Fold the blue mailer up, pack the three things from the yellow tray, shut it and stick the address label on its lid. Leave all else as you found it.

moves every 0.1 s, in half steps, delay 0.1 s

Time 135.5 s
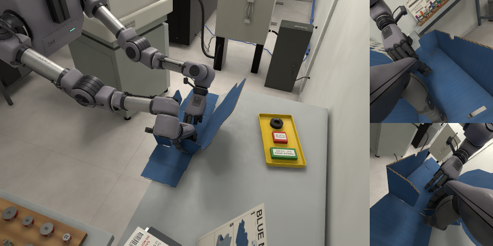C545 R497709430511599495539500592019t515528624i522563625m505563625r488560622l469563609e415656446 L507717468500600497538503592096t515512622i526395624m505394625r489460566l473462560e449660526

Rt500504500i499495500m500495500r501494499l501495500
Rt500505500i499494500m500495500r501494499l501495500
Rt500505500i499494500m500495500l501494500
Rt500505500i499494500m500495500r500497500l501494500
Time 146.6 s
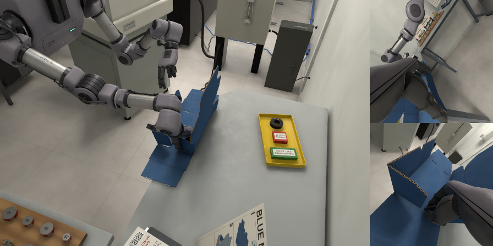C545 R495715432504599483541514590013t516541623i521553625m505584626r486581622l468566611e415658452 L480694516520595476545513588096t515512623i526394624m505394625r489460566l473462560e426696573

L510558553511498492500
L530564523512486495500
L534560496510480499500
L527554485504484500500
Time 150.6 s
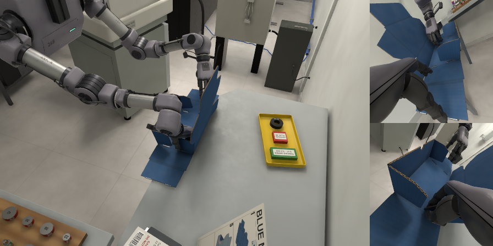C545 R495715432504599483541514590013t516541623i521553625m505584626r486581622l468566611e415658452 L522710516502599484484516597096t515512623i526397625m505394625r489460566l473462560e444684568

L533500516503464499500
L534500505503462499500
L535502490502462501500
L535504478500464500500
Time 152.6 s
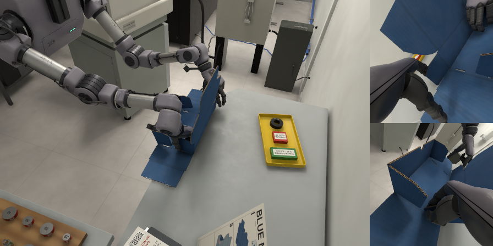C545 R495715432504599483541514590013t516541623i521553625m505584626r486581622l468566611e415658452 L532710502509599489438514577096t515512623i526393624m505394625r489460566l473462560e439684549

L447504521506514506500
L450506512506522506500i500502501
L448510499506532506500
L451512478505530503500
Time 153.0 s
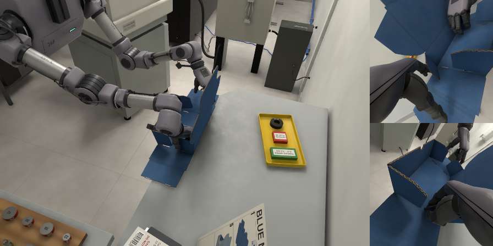C545 R495715432504599483541514590013t516541623i521553625m505584626r486581622l468566611e415658452 L521711505505600493448509585096t515512623i526394624m505394625r489460566l473462560e434689551

L454514459502522501500
L463514446497510501500
L473510442496498500500i500499500
L484506441498490499500i500498499
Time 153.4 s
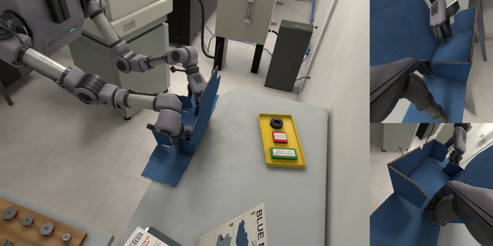C545 R495715432504599483541514590013t516541623i521553625m505584626r486581622l468566611e415658452 L512714495504600492459509591096t515512623i526396625m505394625r489460566l473462560e430689546

L498504442500488500500
L504502459500490500500
L503500486
hold
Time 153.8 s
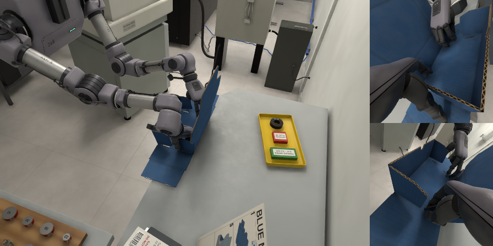C545 R495715432504599483541514590013t516541623i521553625m505584626r486581622l468566611e415658452 L512714484504600492452509587096t515512623i526398626m505395626r489460566l473462560e426687536

Lm500498499
L495500518500502500500
L490500535500508500500
L493500555500512500500m500498500
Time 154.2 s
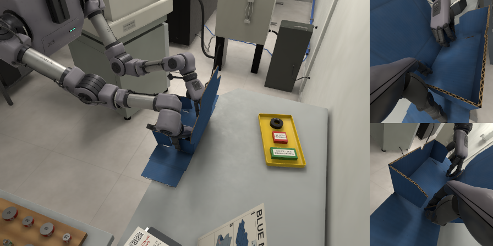C545 R495715432504599483541514590013t516541623i521553625m505584626r486581622l468566611e415658452 L511714486505600492454510588096t515512623i526398626m505394625r489460566l473462560e426687537

L503498570498516499500
L511492579496520500500
L516488588494520499500m500501500
L512486591490514497500
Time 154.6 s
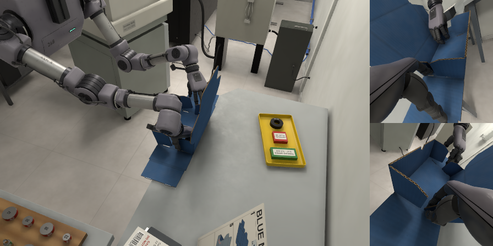C545 R495715432504599483541514590013t516541623i521553625m505584626r486581622l468566611e415658452 L513712501505599489466512593096t515512623i526398626m505392625r489460566l473462560e430690550

L500488591486506497500
L493490592482500495500
L490490593481496494500
L492492569486496497500
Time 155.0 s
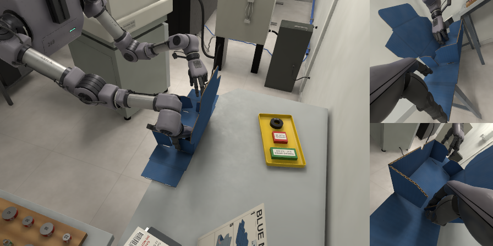C545 R495715432504599483541514590013t516541623i521553625m505584626r486581622l468566611e415658452 L514709520509597478470524592096t515512623i526398626m505393625r489460566l473462560e432692575

L494498531
L497502505497500501500
hold
hold
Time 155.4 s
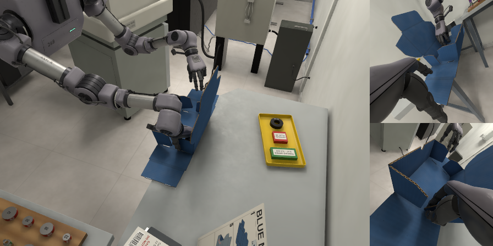C545 R495715432504599483541514590013t516541623i521553625m505585626r486581622l468566611e415658452 L513708526510596473469529591096t515512623i526398626m505393625r489460566l473462560e430691589

hold
Lt503500500i500497499r500502499l500502499
Lt514493501i500496499r500501495l500501496
Lt515489502r500501495l500501496
Lt515486501r500501495l500500496
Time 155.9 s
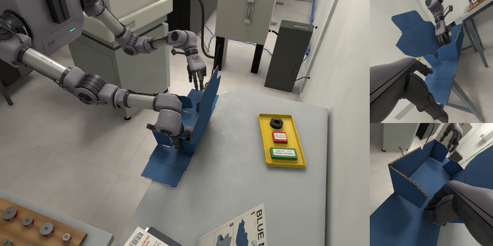C545 R495715432504599483541514590013t516541623i521553625m505584626r486581622l468566611e415658452 L513708526510596473469529591096t520511623i526398625m505393625r489461565l473464559e430691589

Lt514485499r500501496
Lt513486497
Lt512491497
Lt512496496
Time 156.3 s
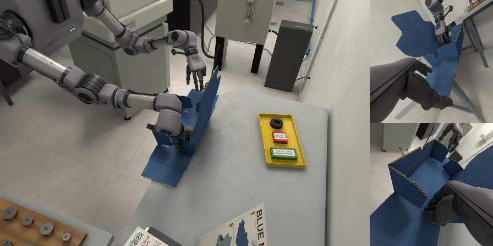C545 R495715432504599483541514590013t516541623i521553625m505584626r486581622l468566611e415658452 L513708526510596473469529591084t539493624i526395624m505393625r489462559l473464555e430691589

Lt512499497
Lt512499496
Lt512499496
Lt511498495
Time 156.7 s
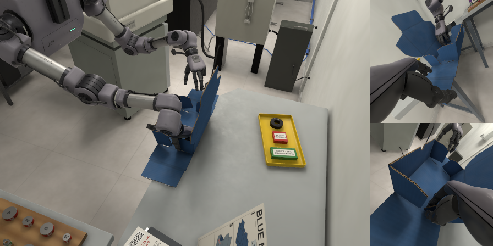C545 R495715432504599483541514590013t516541623i521553625m505584626r486581622l468566611e415658452 L513708526510596473469529591080t554489619i526395624m505393625r489462558l473464555e430691589

Lt511498495
Lt511498494
Lt511498494
Lt510498494
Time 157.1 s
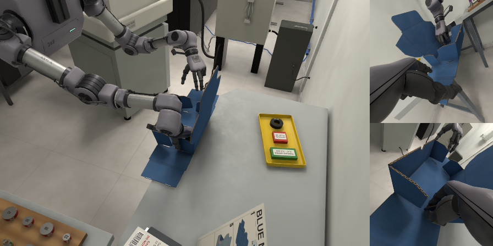C545 R495715432504599483541514590013t516541623i521553625m505584626r486581622l468566611e415658452 L513708526510596473469529591078t568486613i526395624m505393625r489462558l473464555e430691589

Lt509498494
hold
hold
L471514523489494494500t501500500
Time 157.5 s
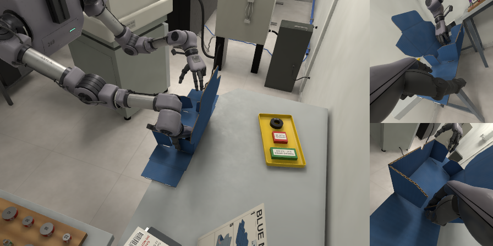C545 R495715432504599483541514590013t516541623i521553625m505584626r486581622l468566611e415658452 L513708526510596473469529591075t580484606i526395624m505393625r489462558l473464555e430691589

L446526541476486489500
R489522508 L432532549470484488500
L433530548469486485500
L434532546469486485500
